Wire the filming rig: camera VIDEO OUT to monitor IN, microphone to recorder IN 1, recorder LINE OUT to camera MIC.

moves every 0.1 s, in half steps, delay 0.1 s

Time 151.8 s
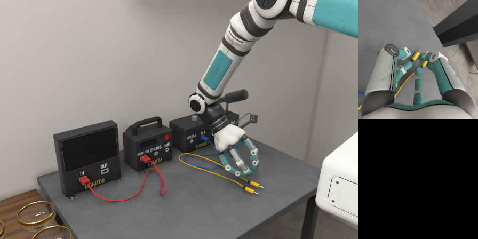C522 R557630468557575467432520430039t500469646i514496646m517524647r487519647l478493647e557503436

R524530487
R515524492
R509518495
hold
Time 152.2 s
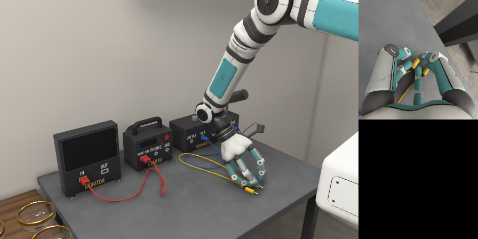C522 R561635467556575466431520431039t500469646i514496646m517524647r487518647l479493646e557506437

hold
Rr498500500l499501501
R503500496500502500500r497500500l498502501
Rr496500500
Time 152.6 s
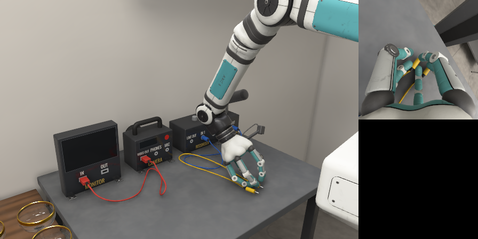C522 R561636467556575466430520431038t500469646i514496646m517524647r488518646l480493646e558506437

R502500498500500500500r495500501l497503501
Rr495501502l496503502
Rr501494502l504504502
Rr505489500l510506500
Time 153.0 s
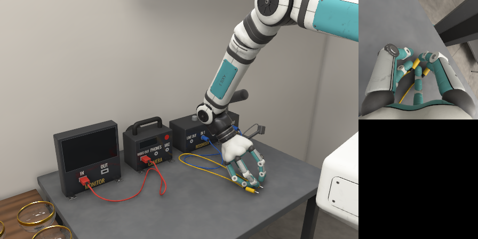C522 R561635467556575466430520431038t500469646i514496646m517524647r487518647l480494647e558506437

Rl510506499
Rr505487497l513508496
Rr504486495l512509493
Rr501485493l508511492
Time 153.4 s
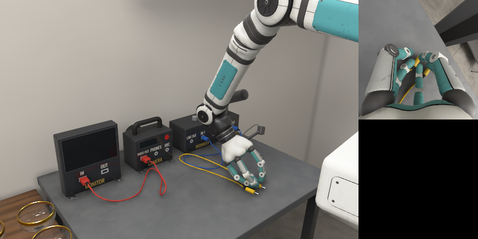C522 R561636467556575466430520431034t500469646i514496646m517524647r494514649l488493648e558506437

hold
hold
hold
hold
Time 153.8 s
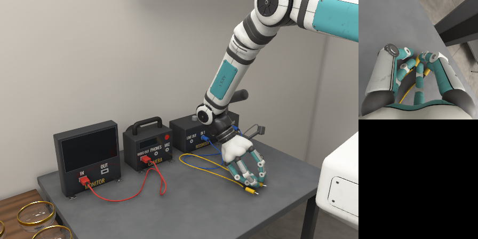C522 R561636466556575466430520431033t500469646i514496646m517524647r496513647l488493646e558506437

R502486498500496500500
R502472498500494500500
R500468498500494500500
R500472498500494500500
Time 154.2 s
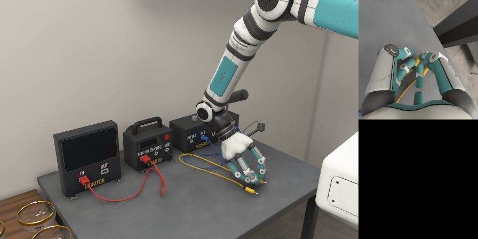C522 R561632466557575468433520429033t500469646i514496646m517524647r496513647l488493646e557502436

R502482500
R502492500
R502498498500500500500
hold
R502498500500498500500
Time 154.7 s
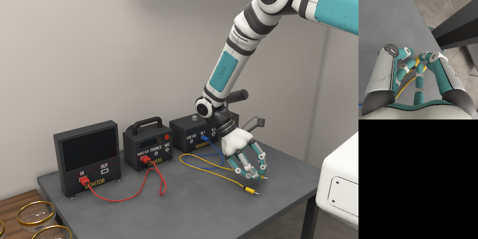C522 R561630466558575469434521428033t500469646i514496646m517524647r496513647l488493646e557500436

R501498504500492500500
R501496510500482500500
R500492514500472500500
R500490518500466500500
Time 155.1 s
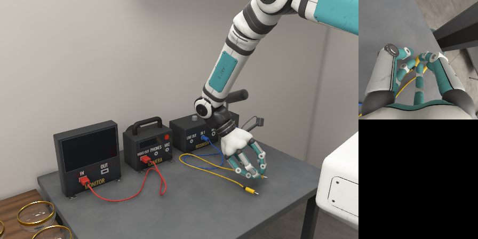C522 R561629468561575474441520422033t500469646i514496646m517524647r496513647l488493646e556499434

R500488518500464500500
R501488520502462500500
R502490518502462498500
R500490518500462498500
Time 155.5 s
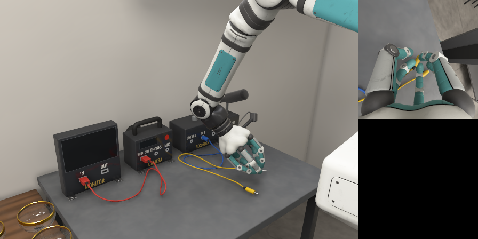C522 R561627473565575492464521409033t500469646i514496646m517524647r496513647l488493646e554495431

R502490518500462500500
R501488520500462500500
R502488518500462500500
R502490518500462500500
